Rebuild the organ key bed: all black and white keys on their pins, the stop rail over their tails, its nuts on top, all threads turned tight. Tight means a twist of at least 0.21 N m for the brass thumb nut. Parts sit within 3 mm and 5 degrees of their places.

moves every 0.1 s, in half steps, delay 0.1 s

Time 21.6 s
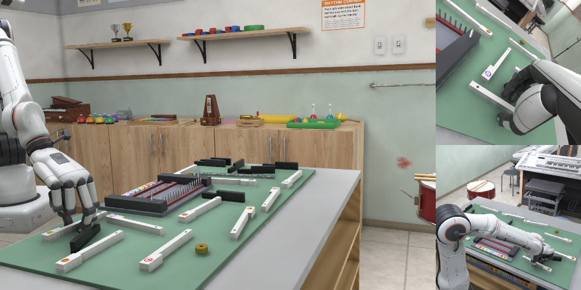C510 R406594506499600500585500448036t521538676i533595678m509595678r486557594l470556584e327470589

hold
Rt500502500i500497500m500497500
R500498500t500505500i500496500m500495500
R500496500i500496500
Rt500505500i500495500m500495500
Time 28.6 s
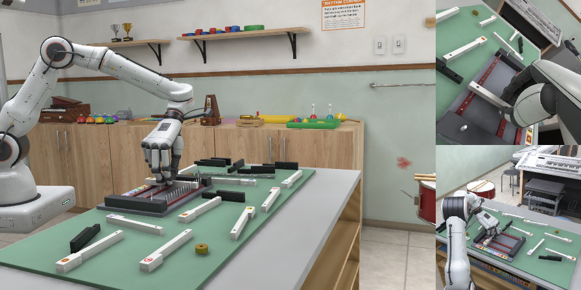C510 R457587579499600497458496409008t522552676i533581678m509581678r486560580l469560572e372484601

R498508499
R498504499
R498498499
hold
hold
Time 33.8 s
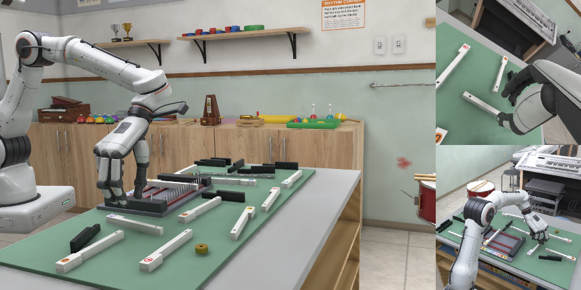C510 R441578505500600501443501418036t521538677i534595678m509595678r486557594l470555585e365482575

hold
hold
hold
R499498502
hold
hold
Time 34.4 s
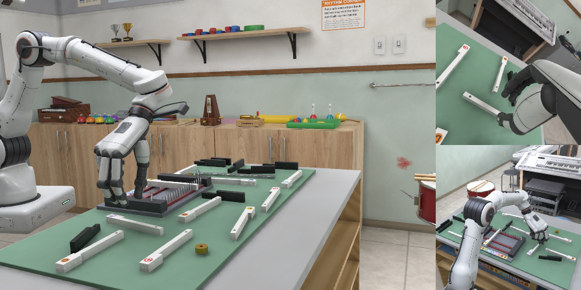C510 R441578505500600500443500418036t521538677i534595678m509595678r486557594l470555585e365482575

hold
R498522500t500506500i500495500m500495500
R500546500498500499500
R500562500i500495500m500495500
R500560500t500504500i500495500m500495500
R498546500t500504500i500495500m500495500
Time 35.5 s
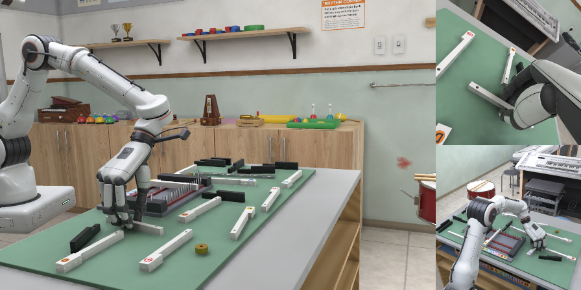C510 R441593505500600499443500418013t521549677i534582678m509583678r486557594l470555585e370485574

R500498500t500499500i500499500m500494500
Rt501507497i499496498m499497498r500500499l500500499
Rt501516495i498493497m499495497r500500496l500500496
Rt502523492i498491496m499493495l501500496
Rt502521494r500500496l501501496
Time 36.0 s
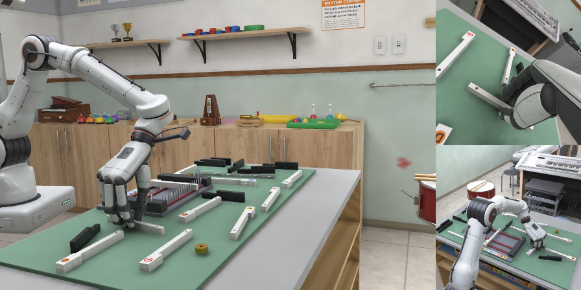C510 R441593505500600499443500418008t521550676i534579678m509579678r486557592l470555583e370485574

Ri498490497m499491496r500500496l501501496
Ri498490497r500500496
Rr499501496l501501497
R498496500r499501496l500501497
R498482500
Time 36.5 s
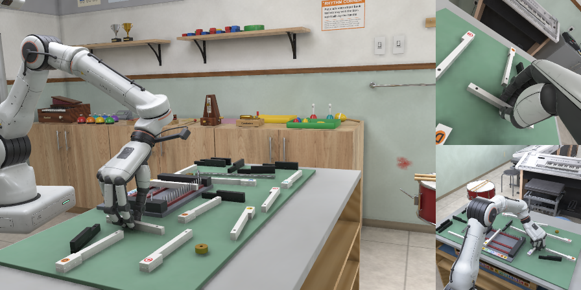C510 R441593505500600499443500418007t521551676i534579678m508580678r486557586l470557577e370485574

R497464503r500501496l500501497
R497440513500498500500
R502428531
R507436566500496502500r500502498l500501498
R509454601499492502500
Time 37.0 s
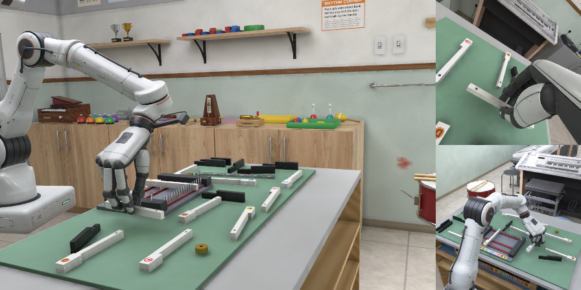C510 R441582508501600499444500417007t521551676i534579678m508580678r486558581l469558573e366482576

R512476621499490502500
R512488627499490502500i497489496r499502499
R512498627499492502500
R511502623498492500500
R509510607500492500500
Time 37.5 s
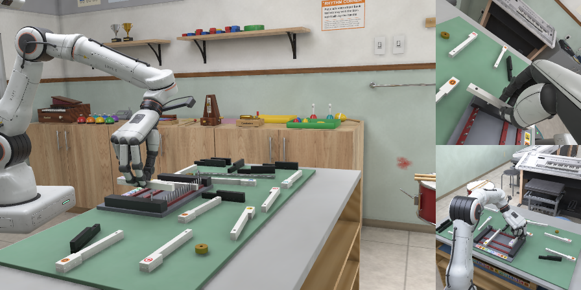C510 R444575539499600496450496413007t521551676i534579678m508580678r486561579l469559572e361477588

R507514585502494501500
R505520552502496501500
R502522524
R500516506
hold
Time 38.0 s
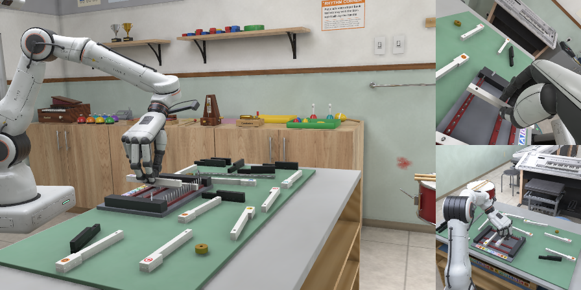C510 R446580558499600495455495411007t521551676i533579678m508580678r486561579l469559572e362478594

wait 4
R498498499
hold
hold
R498500499
hold
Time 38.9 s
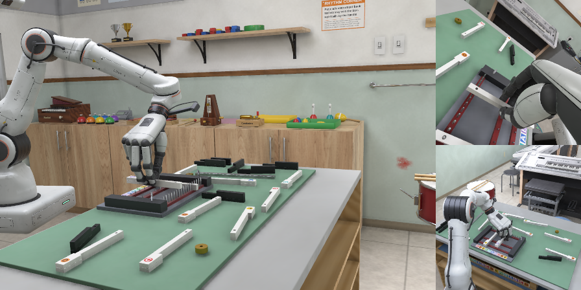C510 R446580558499600496455496411007t521551676i533579678m508580678r486561579l469559572e362478593

R498502499498498499500
R498506499
R498508500
R498508500
R498508499
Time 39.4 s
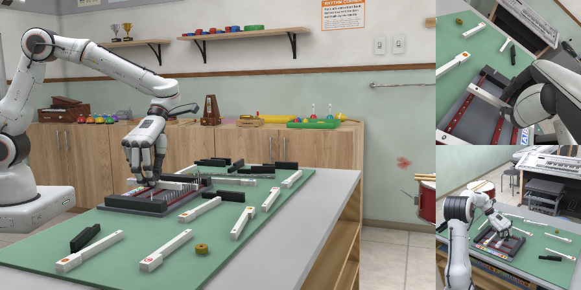C510 R446582558499600495455495411007t521551676i533579678m508580678r486561579l469559572e362478594

R498510499
R498508499
R498508500
R498508500
R498508500
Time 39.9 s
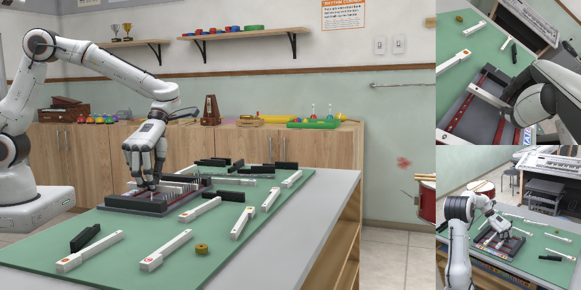C510 R446585558499600495455495411007t521551676i533579678m508580678r486561579l469559572e363478594

R498508499
R498510499
R498510499
R498508500
R498508500
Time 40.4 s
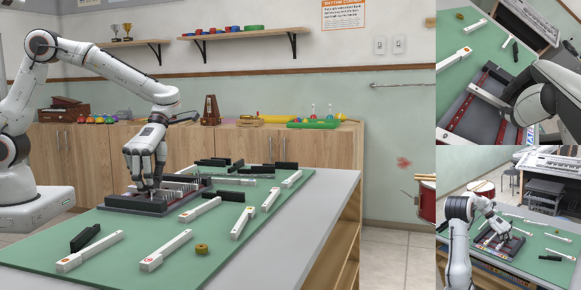C510 R446588558499600495455495411007t521551676i533579678m508580678r486561579l469559572e364479594

Rt501518494
R498498499
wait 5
Rt501514496i499492497m500493497
Rt500505499i500497499m500498499
Rt500499500i500501500m500501500
Rt500499500i499502500
Rt500498500i499502500m500502500
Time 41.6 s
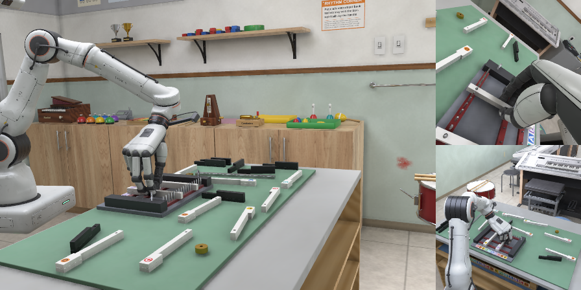C510 R446588558499600495455495411010t521550677i534580679m509581678r486561579l469559572e365479594

Rt500498500i500502500m500502500
Rt500496500i500506500m500505500r500499502l500499502
hold
Rt501499500r500497508l500499506
Rr500498505l502496506
R498498500m501503501r500498509l501498508
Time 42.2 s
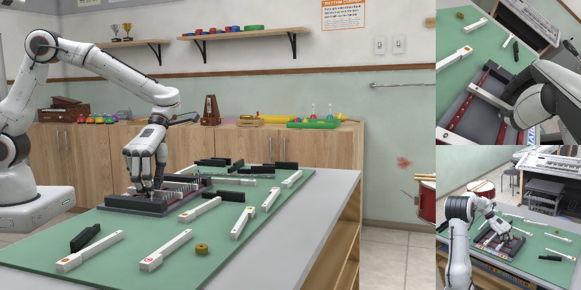C510 R446588558499600495455495411019t520545677i533587678m508585678r486560582l468558575e365479594

R498494500m501503500r500499507
R498488500r500499506l500501504
R498476499m500501500r500500503l501500503
R498470499m500499500
R498478500r500500501
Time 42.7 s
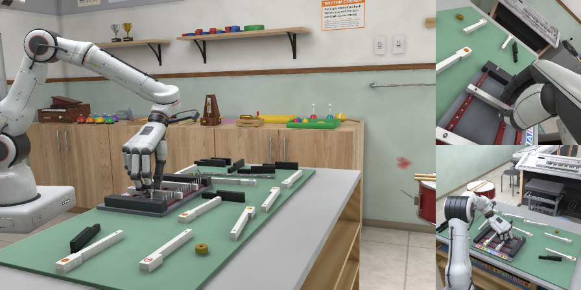C510 R446586558499600495455495411020t521546677i533587679m509588678r486557593l469556583e364479594

hold
hold
hold
R502482493500494500500t500495500i501505500m500505500
R510468489500486500500t500492500i501508500m500508500
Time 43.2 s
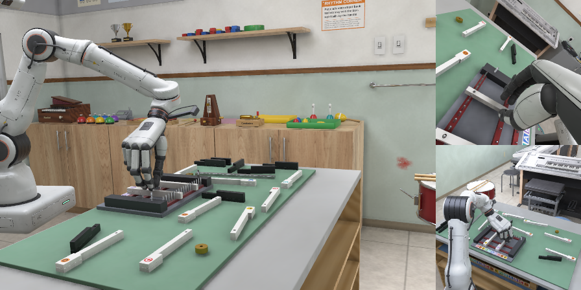C510 R446583558499600495456495410020t521546677i533587679m509587678r486557594l470556585e363478594

R524470480502472500500t500492500
R534484471502458500500
R544490462502446500500
R549492459501440498500
R551494456501436498500
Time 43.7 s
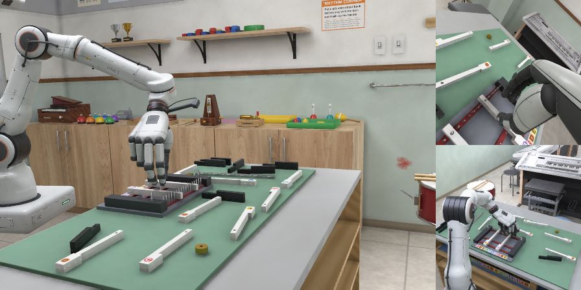C510 R456578551500600497491497400036t521538677i534595679m509595678r486557594l470556585e358476592

R551496456501436498500
R551498458500438498500
R551498458500438498500
R549498459501438498500
R549498459501440498500
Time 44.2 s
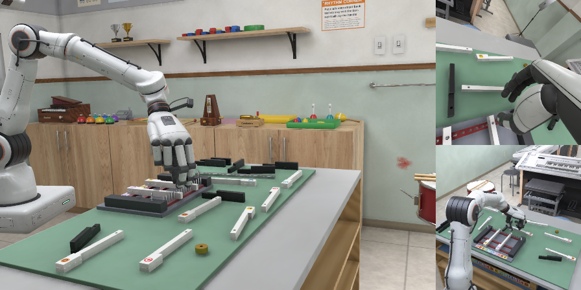C510 R470578540499600499548499412036t521538677i534595679m509595678r486557594l470556585e356475588

R546498462501446498500
R543496464501450496500
R533496469499458496500
R527496475499468496500
R515498486501480498500
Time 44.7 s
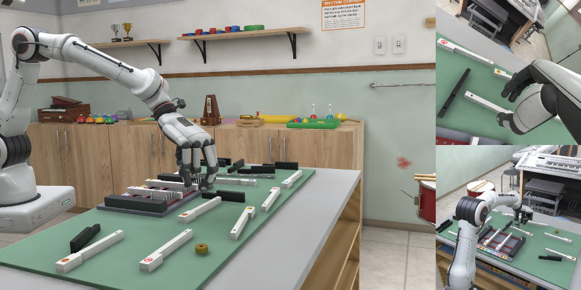C510 R482578531499600499582501443036t521538677i534595679m509595678r486557594l470556585e360478581

R504498493
hold
hold
hold
hold
hold
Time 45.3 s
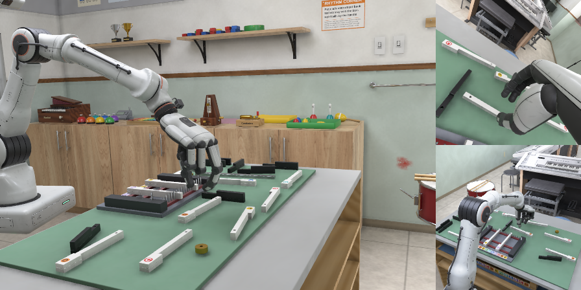C510 R483578529500600500586500448036t521538677i534595679m509595678r486557594l470556585e361479579

R499500502
hold
hold
hold
R498520500t500506500i500494500m500496500
R498544499t500507500i500493500m500495500
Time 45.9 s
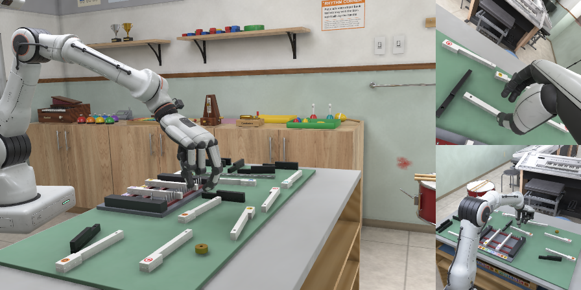C510 R483578530500600500586500448036t521538677i534595679m509595678r486557594l470556585e361479579

R500562498i500493500m500495500
R500558498500500498500t500505500i500493499m500495500
R498544500t500505500i500493500m500495500
R498526500i500494500m500495500
R498510500t500505500i499494500m500495500
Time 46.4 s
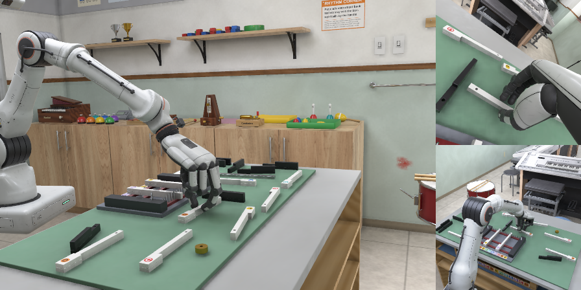C510 R483592529500600500586500448017t521547677i534583678m509587678r486557594l470556585e366482577

Rt500505500i499493500m500495500
Rt500502500i500498500m500495500
Rt500500499i500499499m500495500
Rt500500499m500498500
Rt501511497i499492498m499497498r500500499l500500499
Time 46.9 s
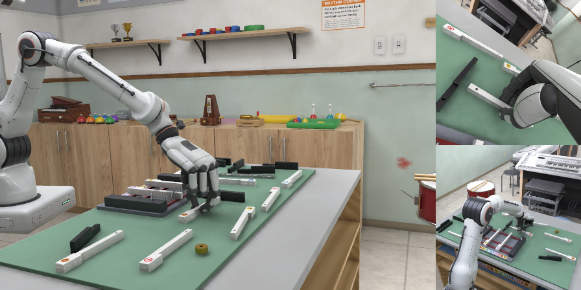C510 R483593530500600500586500448011t521548677i534580679m509580678r486557594l470556585e366482577

Rt502519495i498489497m499495497r500500496l501500496
Rt502525492i497487496m499492495
Rt502523493r500500496l501501496
Rr500500496l501501496
Rm499491496r500500496
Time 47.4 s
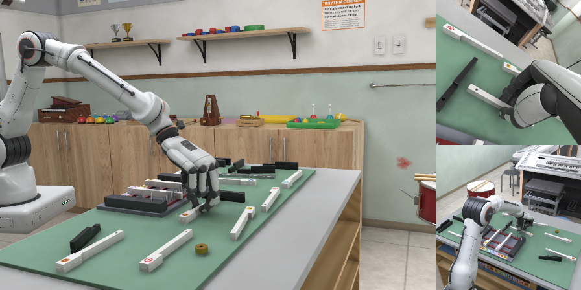C510 R483593530500600500586500448008t521551677i534579679m509580678r486557589l470556580e366482577

Rr500501496l500501497
R498496499r500501496l500501497
R498484500
R496466501r500501496l500501497
R494440501500504500500
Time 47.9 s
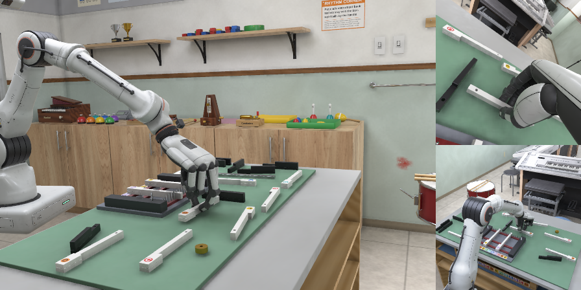C510 R483591530500600500586500448008t520551677i534579679m508580678r486558584l470558575e366482577

R489424505500510500500
R474428513500526500500r499502498l500501498
R460446521500540500500
R450462523498550500500
R445480526499558502500r500502499
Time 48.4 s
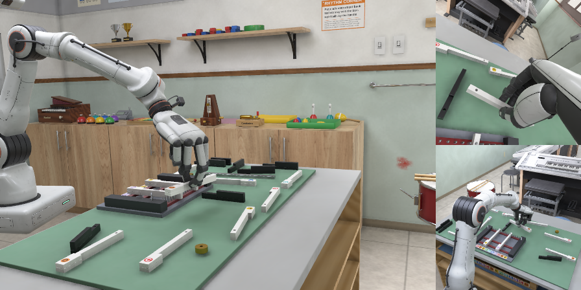C510 R477575533501600500572499430007t520551677i534579679m508580678r486560580l469559572e357477582

R441494527499564502500
R437502528498568500500
R435506529498568500500
R436510531499566502500
R436514531499566504500
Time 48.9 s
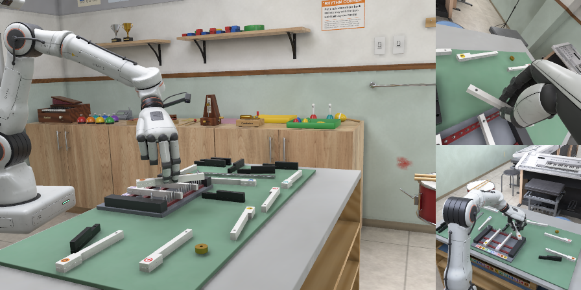C510 R460574540503600498519497402007t520551677i534579679m508580678r486561579l469559572e352474589

R436516531501568504500
R439516528501564504500
R446516524501556504500
R459516519501544506500
R472516513501530506500
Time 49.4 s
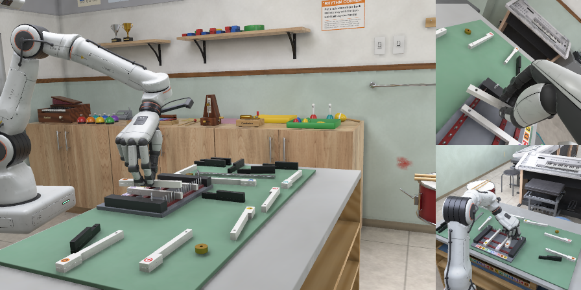C510 R445578547501600496463497407007t520551677i534579679m508580678r486561579l469559572e356475591

R483514506501516504500
hold
hold
hold
R498500500
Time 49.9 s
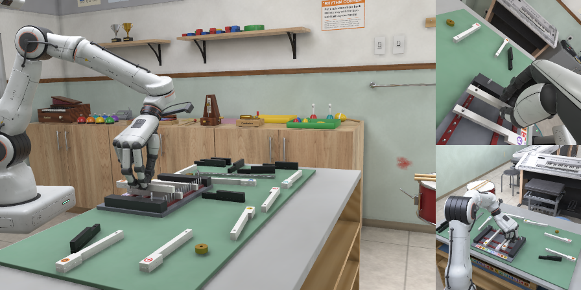C510 R442580548499600497453497412007t520551677i534579679m508580678r486561579l469559572e359477591

R498500500498502500500
R498502500
R498506500
R498508500
R498508499500502498500
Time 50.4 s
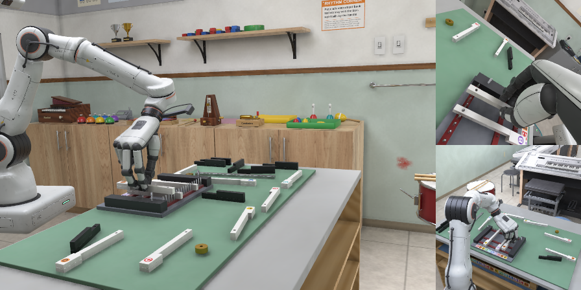C510 R442582548498600496453496412007t520551677i534579679m508580678r486561579l469559572e360477591

R498508499
R498508499500500500500
R498508500
R498508500
R498510500
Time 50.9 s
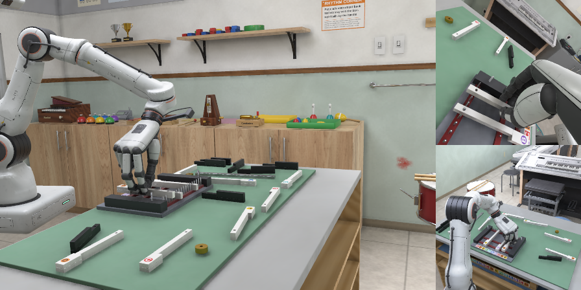C510 R442584548499600496452496412007t520551677i534579679m508580678r486561579l469559572e361477591

R498510500
R498508500
R498508499
R498510499
R498510499
